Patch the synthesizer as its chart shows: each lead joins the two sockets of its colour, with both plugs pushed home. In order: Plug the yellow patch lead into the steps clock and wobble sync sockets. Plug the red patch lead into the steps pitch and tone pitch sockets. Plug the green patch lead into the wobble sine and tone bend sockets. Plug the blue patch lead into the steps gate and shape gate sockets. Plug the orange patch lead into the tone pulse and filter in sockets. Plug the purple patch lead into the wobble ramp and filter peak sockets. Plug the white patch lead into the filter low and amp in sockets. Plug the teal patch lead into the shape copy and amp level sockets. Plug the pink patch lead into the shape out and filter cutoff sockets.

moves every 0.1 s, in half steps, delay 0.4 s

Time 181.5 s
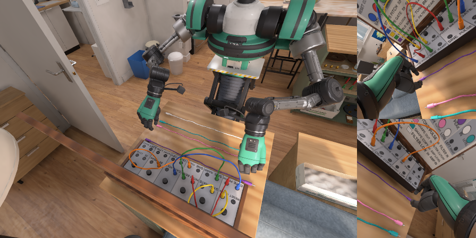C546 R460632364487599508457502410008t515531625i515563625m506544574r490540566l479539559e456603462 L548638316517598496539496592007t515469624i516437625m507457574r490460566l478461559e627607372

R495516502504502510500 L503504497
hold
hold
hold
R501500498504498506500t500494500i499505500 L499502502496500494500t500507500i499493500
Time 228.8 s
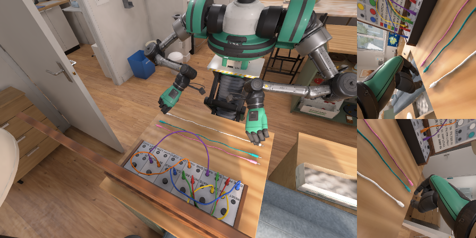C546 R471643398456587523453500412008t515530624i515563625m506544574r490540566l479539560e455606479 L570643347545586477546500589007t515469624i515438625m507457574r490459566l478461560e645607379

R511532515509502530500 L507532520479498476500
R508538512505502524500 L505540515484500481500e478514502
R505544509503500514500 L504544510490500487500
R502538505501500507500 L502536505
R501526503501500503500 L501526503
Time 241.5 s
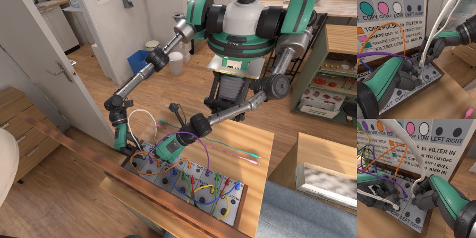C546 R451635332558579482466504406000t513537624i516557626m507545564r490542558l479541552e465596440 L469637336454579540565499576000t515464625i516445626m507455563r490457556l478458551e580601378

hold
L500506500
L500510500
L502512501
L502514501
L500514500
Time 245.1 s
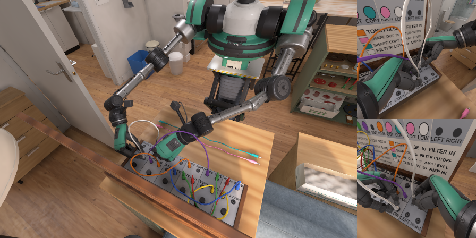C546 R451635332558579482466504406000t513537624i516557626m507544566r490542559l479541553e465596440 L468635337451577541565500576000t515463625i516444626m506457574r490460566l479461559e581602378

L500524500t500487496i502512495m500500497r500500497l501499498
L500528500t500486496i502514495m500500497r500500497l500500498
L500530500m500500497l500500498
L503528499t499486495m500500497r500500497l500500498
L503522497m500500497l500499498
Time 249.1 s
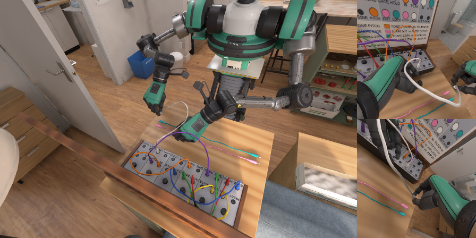C546 R468625378492599507453502412000t511538624i517556626m507545563r490543556l478542551e448592474 L489624349444571543552491585007t515469624i515438625m507456575r490460566l479461559e606613376

R522534535516504535500 L514494493511488500500
R520534536514504534500 L512492492512488503500
R517528531512504529500 L511494494510490502500
R516524524511504522500e504484465 L509494495506492500500
R516522519508502516500e490434446 L506494496506492500500
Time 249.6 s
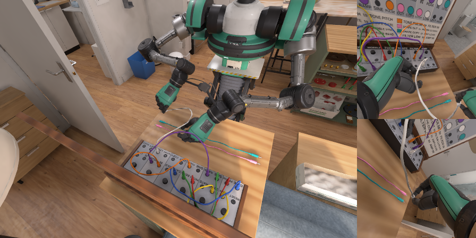C546 R472633388462590522448499415000t513538624i517556626m507545563r490543556l478542551e451596468 L494624347438566543541481589007t515469624i515438625m507456575r490460566l479461559e610615378

R511524522509502519500t505512496i501489496e491398427 L509494495506492500500e508496497
R510538528512504522500t505513496i501488496e511390405 L511494494508492501500
R510548532512506524500e539408395 L514488493508490501500
R505550526509506519500t501509497i501490496e545448417 L513490495508490501500
R501550513505504509500t501508497e532490455 L510488496508492501500
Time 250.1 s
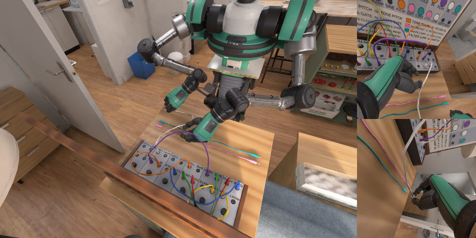C546 R476640397442575532447494416000t513538624i517556626m507545563r490543556l478542551e452587454 L496622346433561542533474591007t515469624i515438625m507456575r490460566l479461559e612616378

R501544507i502490496e519514480 L506492496506494500500
R501532503500500500500 L503494497504496500500
R502518501 L503496499
Rt500496501i499503501m500500502r500499501l500499501
Rt500501502i499499501m499499511r500497510l500498508
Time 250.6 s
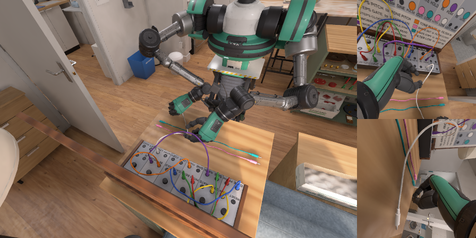C546 R477653402433564538445492417000t515542623i517552625m507545563r490543556l478542551e460576436 L499619344429557540526468591007t515469624i515438625m507456575r490460566l479461559e613616378

R500500500t500501501
Rt500504500 L500500500500498500500
Rt500501499i500498499r500500502
Rt501497500i500503500 L499500502500500500500
R502500501t501493500i499509500
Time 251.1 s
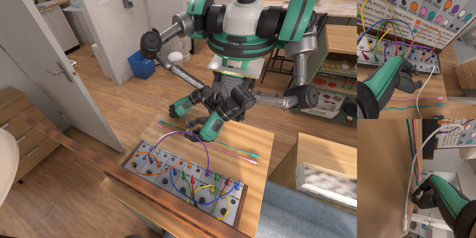C546 R477655402433564538445492417000t514540625i516553626m506543572r490540564l478539557e461577436 L500619344429557540525467591007t515469624i515438625m507456575r490460566l479461559e613616378

Rt501492499i499512500
Rt501492499
Rt501493500
Rt501495500
hold
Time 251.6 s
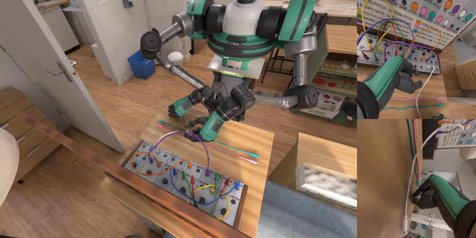C546 R477655402433564538445492417000t514537625i516555626m506544574r490540566l478539559e461577436 L499619344428557540524467591007t515469624i515438625m507456575r490460566l479461559e613616378

hold
R500502500t502498501
hold
R499504502
Rt503499501
hold
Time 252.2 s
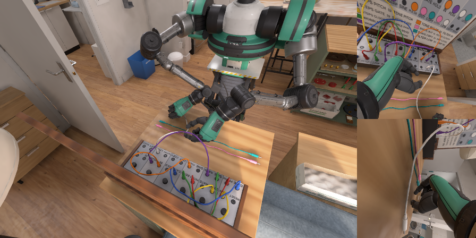C546 R477655402433564538445492417008t514530624i516562625m506544574r490540566l478539559e461577436 L499619344428557540524467591007t515469624i515438625m507456575r490460566l479461559e613616378

R497504501t504499501
Rt505499501
hold
R497494501
R497474501t506500501
R501458503499504497500t504500500
R510456506496516494500t499501499e499470497
R517466511494524493500t497501499e509464484
R519478512493528491500e514470482
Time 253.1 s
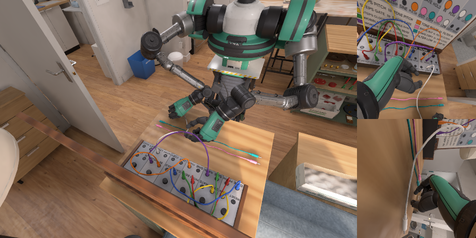C546 R478655402433564538445492417008t515530625i516562625m506544574r490540566l478539559e461577436 L500619344428557540524467591007t515469624i515438625m507456575r490460566l479461559e613616378

R519488512493532491500e510480487
R519492512491532490500t499500500e508488490
R521494513492532488500e504492495
R521494513492532488500e500496500
R518496514493530491500e500496500
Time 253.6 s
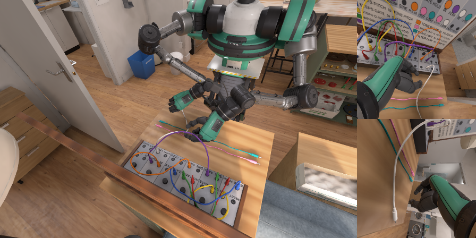C546 R481646405446570546430492429007t516531624i516563625m506544574r490540566l478539559e461569434 L499619344428557540524467591007t515469624i515438625m507456575r490460566l479461559e613616378

R518498514493530491500e500494500
R516498513493528491500e501482498
R512498512495524491500e503478497
R511498509497518492500e503478497
R508498506498512495500e503482497
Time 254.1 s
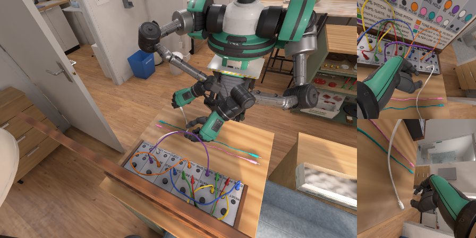C546 R487645408466578552413495450007t515531624i516563625m506544574r490540566l478539559e462567434 L499619344428557540524467591007t515469624i515438625m507456575r490460566l479461559e613616378

R505500504499508497500e503490497
hold
hold
R500500500500500500500
hold
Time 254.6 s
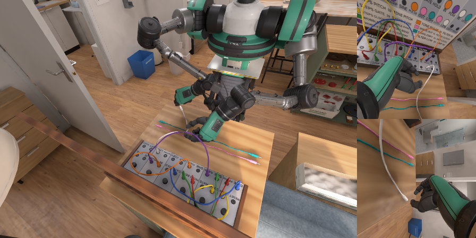C546 R491645411482583553405500469007t515531624i516563625m506544574r490540566l478539559e463562433 L499619344428557540524467591007t515469624i515438625m507456575r490460566l479461559e613616378

R502500501502500501500
R501502503507500505500e512496488
R499506502513502510500e526490474
R497510501519502512500e535494467
R497514501523502514500e541504465
R497522501522504515500e540520467
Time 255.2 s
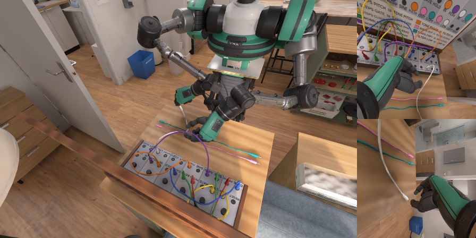C546 R492645411483583554405500470007t515531624i516563625m506544574r490540566l478539559e463562433 L499619344428557540524467591007t515469624i515438625m507456575r490460566l479461559e613616378

R499530502518502514500e536532471
R499538502514500508500e528536479
R499536502507500505500
R500528500
R500518500
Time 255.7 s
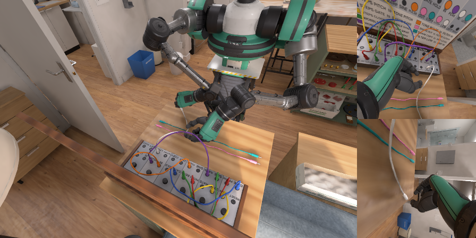C546 R491649412476568569404493472007t515531624i516563625m506544574r490540566l478539559e474565423 L499619344428557540524467591007t515469624i515438625m507456575r490460566l479461559e613616378

hold
hold
R498504504t504500501i499500500
Rt505500501
hold
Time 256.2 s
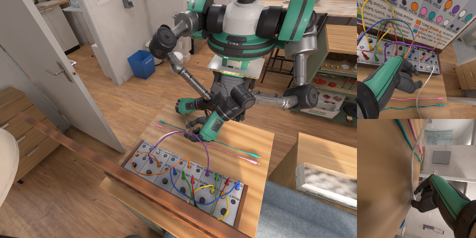C546 R491656412473564572404492472007t512531624i516563625m506544574r490540566l478539559e477570421 L500619344428557540524467591007t515469624i515438625m507456575r490460566l479461559e613616378

R498504506t507499500
R498506506
R496506505t508499500
hold
Rt509499501
Rt510499501
Rt505503501i500495500
Rt504504501
R498506506t504505500i501495500
Rt503507500i501493500
Rt503507500i501493500
Rt503506500i501491499
Rt503503499i501493498
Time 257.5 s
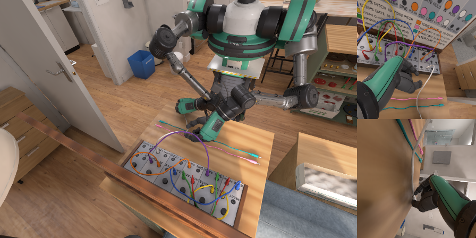C546 R491656412474564572404492472006t512532625i515561626m506544574r490540566l478539559e477570421 L500619344428557540524467591007t515469624i515438625m507456575r490460566l479461559e613616378

Rt504507497i502489496m500500499r500501499l501500499
Rt505512496i503485495m500500497r500500497l501500497
Rt505515495i503485494
Ri503486495m500500497r500500497
Rt504514496i502487495m500500497r500500497l500500498
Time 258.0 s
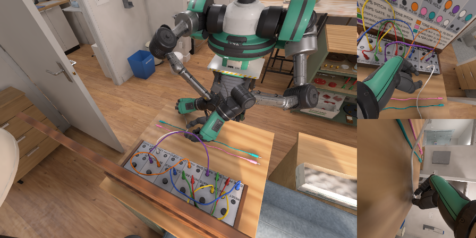C546 R491656412473564572404491472000t512536625i516557627m506544574r490540566l478539559e477570421 L500619344428557540524467591007t515469624i515438625m507456575r490460566l479461559e613616378

Ri502487495m500500497r500500497l500500498
hold
Rt505514496i502487495m500500497r500500497l501501498
R503504503
R503500503i502487495m501500497r500501497l500501498
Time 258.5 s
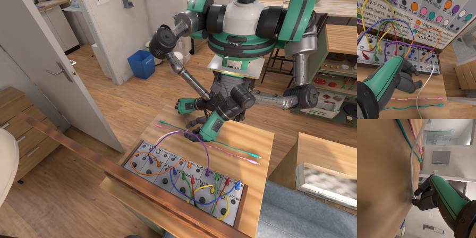C546 R490656412473564572404491472000t512535624i516555626m506544570r490540562l479540556e477570421 L499619344428557540524467591007t515469624i515438625m507456575r490460566l479461559e613616378

R503494503
R501488503t505515495i502489495m500500497l500501498
R499482497499500497500t504514496i502492497m500501498r499501499
R496480488497500497500t503511497i501496498l500501499
R492476477494500493500t503510497i501497498m500501500r499502500
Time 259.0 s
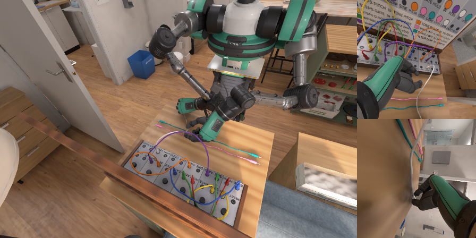C546 R491655413473564572404492472000t513534625i516553626m507544565r491540558l479541552e476569421 L499619344428557540524467591007t515469624i515438625m507456575r490460566l479461559e613616378

R487470469489500489500m500500502r500501501l500499501
R484464461483498484500t503512497l500499502
R480460459478496480500r500500501
R478460459475496477500
R476464460473498476500e457458547
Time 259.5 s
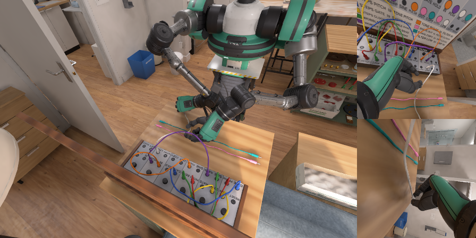C546 R489650409476568570404495472001t513532625i517553626m507545563r490542557l478542551e474566422 L499619344428557540524467591007t515469624i515438625m507456575r490460566l479461559e613616378

R475468461473498476500
R477470462474496474500
R478472463474496474500
R477474462473496476500
R478474463475496477500
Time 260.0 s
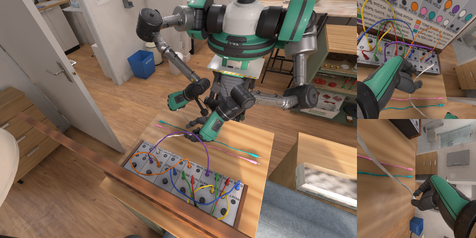C546 R484641397489585552405507469001t514533625i517553626m507545565r490542558l478541553e464555432 L499619344428557540524467591007t515469624i515438625m507456575r490460566l479461559e613616378

R478476465475498477500
R478478465473498476500
R480480466472496473500m500500501r500500501e476502553
R479480467474496474500t503513496
R479482467473498476500t503514496i500496498r500500499
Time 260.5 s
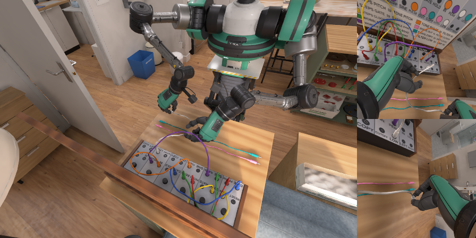C546 R478633385511596527410521462001t514533625i517553626m507545565r490542558l478541553e453552449 L499619344428557540524467591007t515469624i515438625m507456575r490460566l479461559e613616378

R480480466473498476500t503513496i500496498m500500499l501500499
R481484468473496476500t502512497i500496498r500500499l501500500
R481484468473496476500t502511497
R483484469474498474500t503512497
R484486472474498474500t503515496i501495498
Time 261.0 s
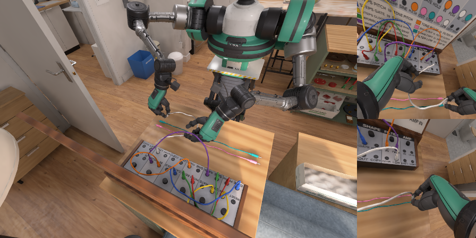C546 R473628375533594504417530452001t514533625i517553626m507545566r490542558l478541553e447554462 L499619344428557540524467591007t515469624i515438625m507456575r490460566l479461559e613617378

R484486470473496476500t503516495i501494497m500500499r500501499l500501499e494514530
R485488472473496476500i501493497m500500498r500501498
R485488472472498473500t503517495i501492497l500501498
R491492481474498474500i501491496
R496488490473498476500i502491496
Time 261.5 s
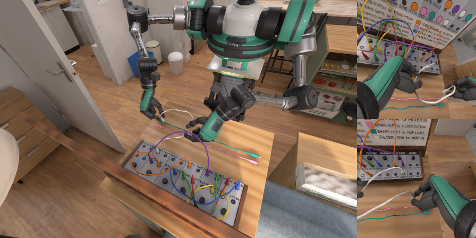C546 R469624366551585485426535443000t513533625i516553626m507545565r490542558l479541553e445559470 L499619344428557540524467591007t515469624i515438625m507456575r490460566l479461559e613617378

R501490498475498477500t503515495i501493497
R501496503482498482500t504517495i502492497
R501498503488498488500i502491496
R500500500t503513496i501495498m500501499
Rt503510497i500497498m500501500
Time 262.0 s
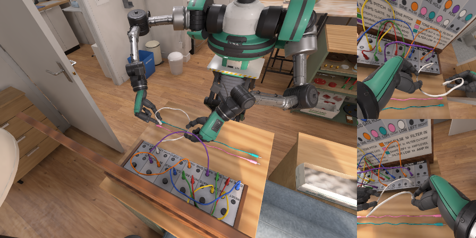C546 R467619360569565468436534432000t513534625i516553626m507544563r490543556l478542551e444564476 L499619344428557540524467591007t515469624i515438625m507456575r490460566l479461559e613616378

Rm500500502r500500501l501499501
R502500501t503511497r500499502l501499502
R497500492499498502500m500499503
R487498475498492506500
R474498453495486511500
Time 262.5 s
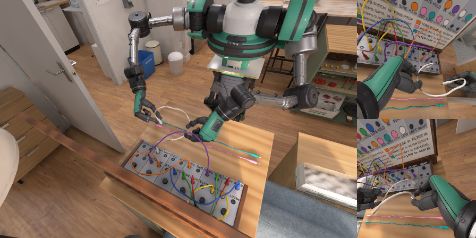C546 R467619360574557464439533428001t513533625i517553626m507545563r490543556l478542551e443567479 L499619344428557540524467591007t515469624i515438625m507456575r490460566l479461559e613616378

R465498432493480517500
R459500422493476521500t503513496i500496498e518514414
R457502420493476523500t503515496i500495498m500500499e527516409
R459508420491476522500t503516495i501494497m500500498r500501499l500500499e536522402
R464522425492476520500i501493497r500501498
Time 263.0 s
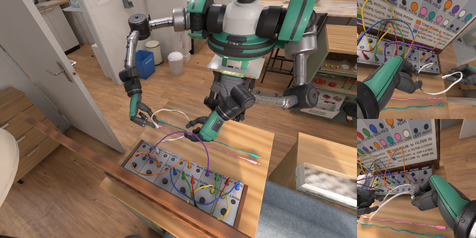C546 R462619351572562470444526421001t513533625i517553626m507544566r490542558l479541553e445569469 L499619344428557540524467591007t515469624i515438625m507456575r490460566l479461559e613616378

R471534438492480518500t504517494i502491496m500501498l500501499
R486546466495490513500t504517495i502491496l500501499
R496548490i502491496
R498536499499500502500i501491496m500500499
R499522502t503513496i500495497
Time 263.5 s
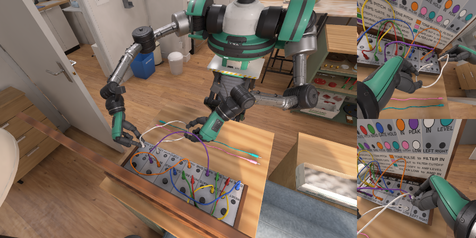C546 R451624332565573481460512409000t513534625i516553626m507544564r490543557l478541552e456576443 L499619344428557540524467591007t515469624i515438625m507456575r490460566l479461559e613616378

R500510500t503510497i500497498
Rm500499502r500500501l500499501
hold
Ri501493498m500499503r500499502l501499502
hold
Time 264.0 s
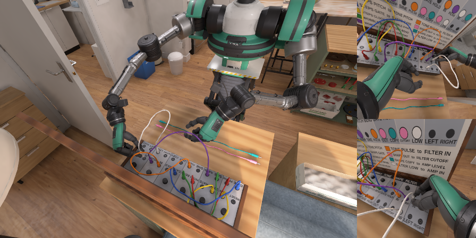C546 R450632331564575481461510408000t513536624i516556626m507545563r490543556l478542551e459581439 L499619344428557540524467591007t515469624i515438625m507456575r490460566l479461559e613616378

hold
R500502504499500497500
R499506508496500494500
R500508506498500495500
R499508502
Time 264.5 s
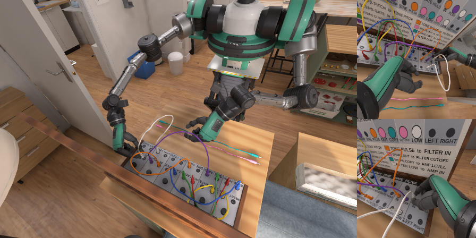C546 R450632330564575481461510408000t514536624i516557626m507544566r490542559l479541553e459581439 L499619344428557540524467591007t515469624i515438625m507456575r490460566l479461559e613616378

R502508501
R502506501
R500506500t501507498i501492498
R500508500t500508498i501491498
Rt500509498i501490497
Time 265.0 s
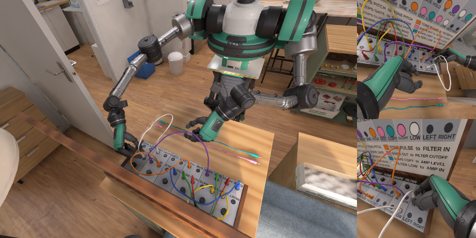C546 R450634331566572480461510408000t514536624i516557626m507544566r490542559l479541553e459583440 L499619344428557540524467591007t515469624i515438625m507456575r490460566l479461559e613616378

Rt501511497i502489496m500501499r499501499l500500499
Rt502513496i502488496m500501498r499501498l500501498
Rt502514495i502488496
Rt502515495i502487496m500500498r500501498
R502506501i502486495
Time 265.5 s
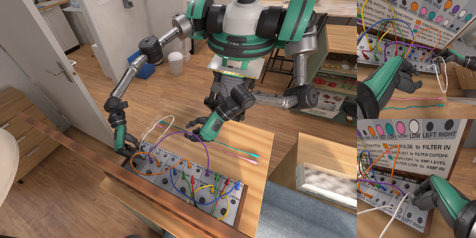C546 R450635331566572480461510408000t513536625i516556626m507544566r490542558l479541553e460583439 L499619344428557540524467591007t515469624i515438625m507456575r490460566l479461559e613616378

R502508501
R500510500
R500512500
R503512499
R502510501500500500500
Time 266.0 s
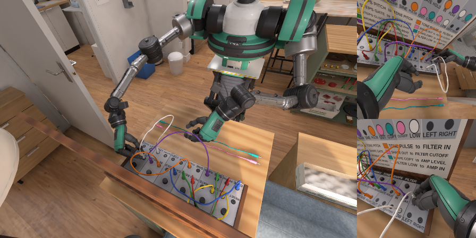C546 R450636331566572480461510408000t513537624i516556626m507545563r490543556l478542551e460584439 L499619344428557540524467591007t515469624i515438625m507456575r490460566l479461559e613616378

R502510501
hold
hold
R503504503492500510500t501510497i501490497
R506498507484500517500t500503499i500497499
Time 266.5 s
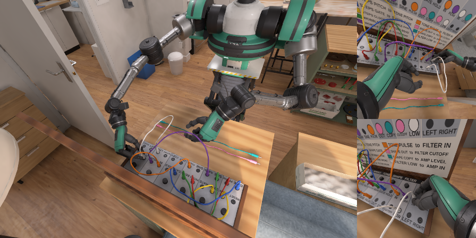C546 R450637331566572479461509408000t513536624i516556626m507545563r490543556l478542551e460584439 L500619344428557540524467591007t515469624i515438625m507456575r490460566l479461559e613616378

R506492507488500512500t500499500i500501500
R504488502t500498500i500501500
R503484499497500501500t501498500i500501500
R504484500t501498500i500502500
R503490499t501496500i499506499m500500502r500499502l500499501
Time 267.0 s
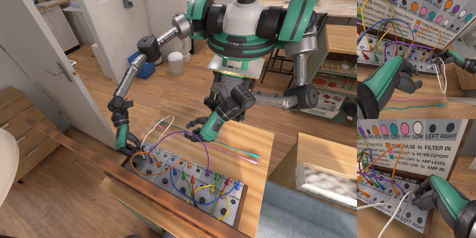C546 R451636332560576474461500408001t512536624i516558627m507545563r490543556l478542551e456584445 L499619344428557540524467591007t515469624i515438625m507456575r490460566l479461559e613616378

R502496501t501497500i499504499r500498503e499490497
Rt501499500m500499507r500497504l501498505
Rt501501500m500499504r500499506l500499503
R500500500t501504500i500496500m499499508r500499507l501499507
Rt501506500i501494500
